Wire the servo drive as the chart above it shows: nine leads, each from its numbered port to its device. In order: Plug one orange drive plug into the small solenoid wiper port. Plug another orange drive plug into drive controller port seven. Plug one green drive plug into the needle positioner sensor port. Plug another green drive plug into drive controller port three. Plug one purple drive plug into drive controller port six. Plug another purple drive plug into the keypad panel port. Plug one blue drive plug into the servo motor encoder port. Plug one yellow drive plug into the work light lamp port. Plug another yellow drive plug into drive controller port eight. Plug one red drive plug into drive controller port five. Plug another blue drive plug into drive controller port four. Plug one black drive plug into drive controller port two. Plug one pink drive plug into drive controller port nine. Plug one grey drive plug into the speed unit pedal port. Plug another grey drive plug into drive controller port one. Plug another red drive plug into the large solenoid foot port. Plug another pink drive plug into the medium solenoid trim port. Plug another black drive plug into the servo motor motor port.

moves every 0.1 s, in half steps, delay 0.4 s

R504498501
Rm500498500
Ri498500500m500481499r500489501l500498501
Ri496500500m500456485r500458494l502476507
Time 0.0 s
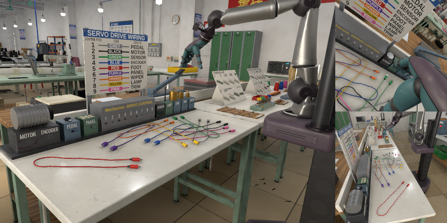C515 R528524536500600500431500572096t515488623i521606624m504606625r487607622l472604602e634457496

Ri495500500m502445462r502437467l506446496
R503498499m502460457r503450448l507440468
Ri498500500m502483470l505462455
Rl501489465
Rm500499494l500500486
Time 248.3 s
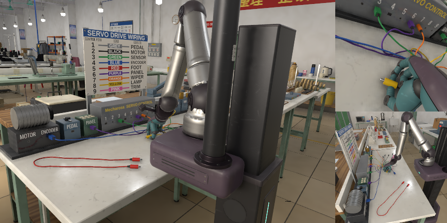C515 R482610507487599496468500595001t517535605i520557608m506544565r491541557l479540552e520475474

Rt500495502i500503500m500500501
Rt500493502i499507500m500500502r500500502l500500502
Rt500494501i499507500m500499505r500498503l500500503
Ri499504500m500500506r500497504
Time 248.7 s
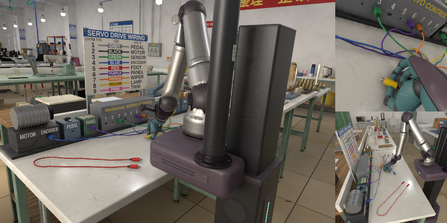C515 R482610507487599496468500595003t517534605i520559608m506544565r490541558l479540553e520475474

Rt500498500i499501500m500500506r500498503
R503498497501500498500r500500502l500500502
R501496496503502493500t500501499i499498499r500502504l501499504
R501494496504504489500t500504499i500496499m500500499r500502502l501500502
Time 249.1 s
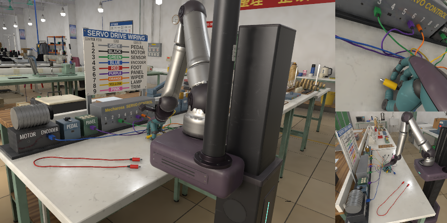C515 R482610507487599496468500595012t517528607i519565608m506543569r490540560l478540555e520475474

R499492497505504487500t500507498i500494498m500500497r500501498l501501498
R499494497504504491500t500501501i500501501m500500501r500500501l500500501
R501496498502502494500
Rt500497501
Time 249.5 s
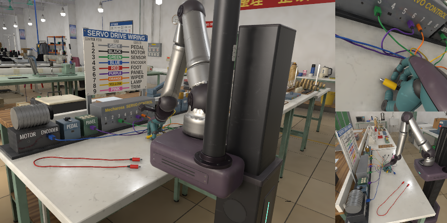C515 R482610507489599496469500595012t517527606i518565607m506544573r490540564l479539558e519474473

hold
Rt500505500i500495500
Rt500505500
Ri501494500
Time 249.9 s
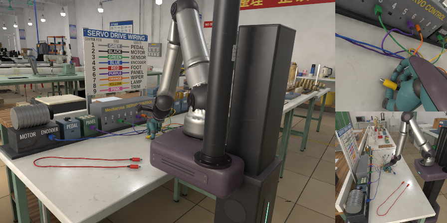C515 R482610507494600498471500596009t517530606i518564608m506543574r491540565l479539559e513473470

Rt500502500i501494500
Rt500498499i500498498
Rt501503497i501495496m500500498r500500498l500500498
Rt501508495i501492495m500500497r500500497
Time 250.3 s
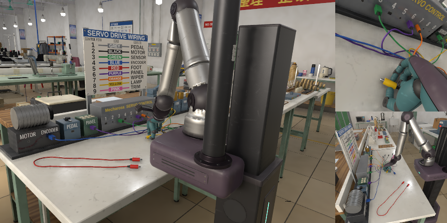C515 R482610507494600498471500596004t518533607i518560608m506543574r490540566l479539559e513473469

Rt501510495m500500497l501500497
Rt501510496i502491496m500500497r500500497
Ri502490495m500500497r500500497l501501497
Rm500500497
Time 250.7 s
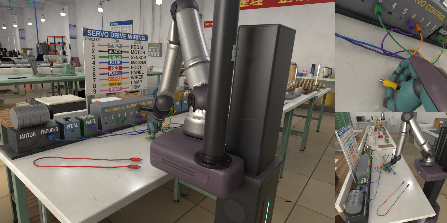C515 R482610507494600498471500596002t518533605i519557607m506544572r491540564l479539558e513473469

Rm500500497r499500497l500500498
Rm500500497l500500498
Rm500500497r500501497l500500498
hold
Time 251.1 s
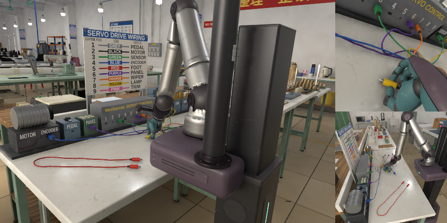C515 R482610507494600498471500596001t518534605i519557607m507544568r491540561l479540555e513473469

Rm500501498r500501498l500501498
R501496498t501512494i502488493r499501499l500501499
R503486499496500509500t502516491i503484490l500501499
R505474504494504519500t502517491m500501499r500502499
R504468521490514524500i502483490
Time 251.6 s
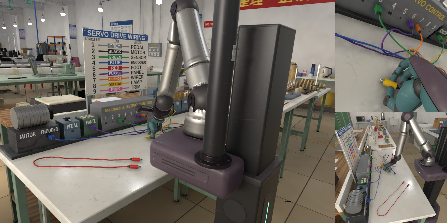C515 R482610507494600498471500596001t518534605i519557607m507544565r490541558l479540553e513473469

R503470540490526526500l500501500
R499476556488536525500
R498480564488542525500
R501482567488544523500
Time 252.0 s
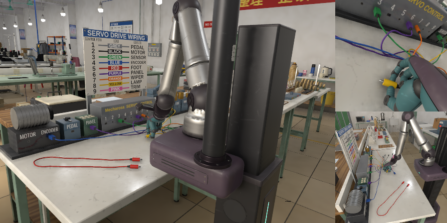C515 R482607507488599497472500596001t517535605i520557607m507545563r490542556l478541551e520471469

R505482569488544519500
R509484568486544514500
R512484567484544509500
R514486566484544507500
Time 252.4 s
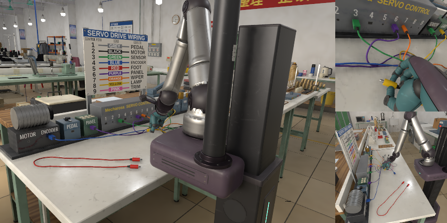C515 R482603516473596494491504600001t517535605i518557608m507545563r490543556l478542551e524472470

R517484565483544504500
R519486566483544504500
R519484566484542502500
R522484563483540500500
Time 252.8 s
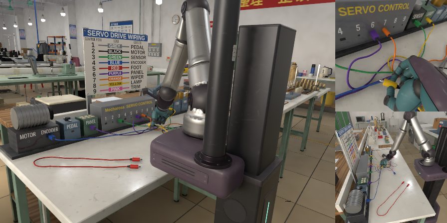C515 R482601526465593494513511599001t517535605i518557608m507545563r490543556l478542551e521472470

R525484562480538496500
R528484559479536494500
R529486557477534493500
R530486553477532493500e433562516
